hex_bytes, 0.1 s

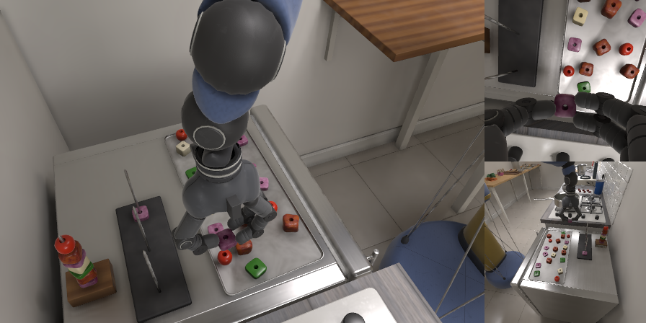R -33 556 333, 1 100 0, 90 0 44, 23, tips 0 -24 158, 15 21 160, -15 22 160. Camera 1548, -1 74 67, 100 1 0

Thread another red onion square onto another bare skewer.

8256FD7707F980B832F1C800800800800800800800800800
